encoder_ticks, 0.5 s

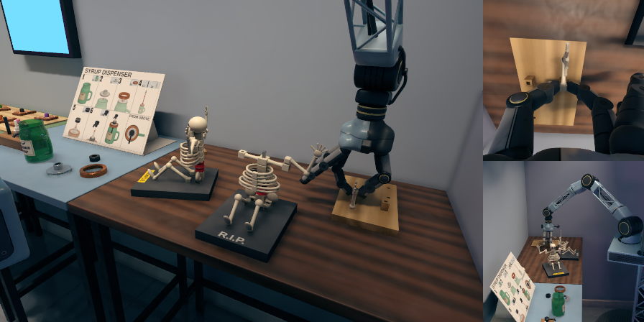R joints 35 55 28 84 -31 48 -102, 798 -230 58, 0 0 -100, -27 96 0, 9, tips 0 -18 175, 30 120 161, 0 14 177, -30 119 162. Torso joints 570. Camera 135 -423 380, 70 60 -38, 66 -75 3
2443,2677,2364,3004,1694,2596,891,9,0,-18,175,30,120,161,0,14,177,-30,119,162,570

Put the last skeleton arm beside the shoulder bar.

2446,2643,2369,3013,1714,2617,912,0,0,3,165,30,107,171,0,-17,160,-30,104,171,570
